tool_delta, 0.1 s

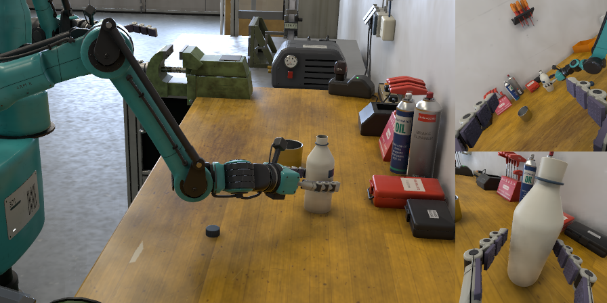R 232 616 1433, 79 26 56, 58 0 -81, 84. L -216 342 1680, 88 7 -48, -47 30 -83, 116. Camera 693, 0 36 93, 100 -1 0

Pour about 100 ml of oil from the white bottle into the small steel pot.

R500500505500500500501 L500500500500500500500
